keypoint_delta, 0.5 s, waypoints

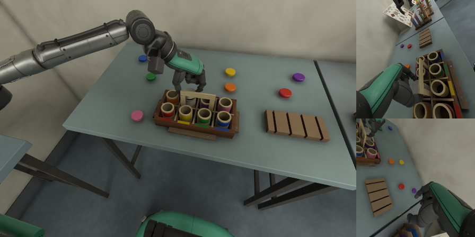R 418 238 267, 15 99 6, -36 0 93, 30, tips 15 16 124, 15 78 126, 7 44 74, -10 40 66, -21 39 59. L 19 348 347, 0 100 0, -98 0 -18, 21, tips 15 -22 124, 16 -71 125, 7 -45 63, -10 -43 56, -22 -42 51. Base. Camera 428, -4 81 58, 100 5 0

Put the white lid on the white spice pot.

R500500500502500496498500504t500500500i500500500m500500500r500500500l500500500 L499508501515500503485500498t501485497i502514497m500500500r500500500l500500500 B500500500
